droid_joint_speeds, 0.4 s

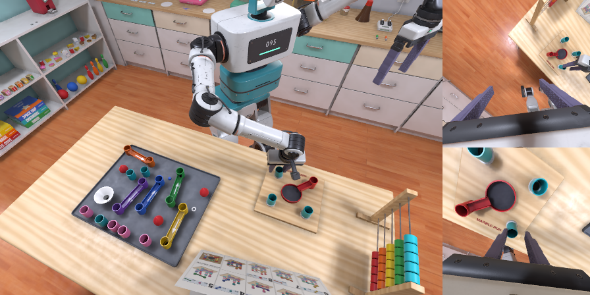R joints 91 30 -111 83 -70 71 79, 454 -129 87, -23 14 -96, -52 -85 0, 47. L joints 137 32 -122 74 -52 99 -147, 496 246 439, 0 0 -100, 0 -100 0, 128. Torso joints 342. Base. Camera 796 -585 899, -54 30 -78, 50 87 -2

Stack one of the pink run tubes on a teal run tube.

[0.29, 0.62, -0.18, 0.49, -0.25, 0.00, -0.12, 0.63, 0.00, 0.00, 0.00, 0.00, 0.00, 0.00, 0.00, 0.00, -0.001, 0.000, 0.000, 0.000]
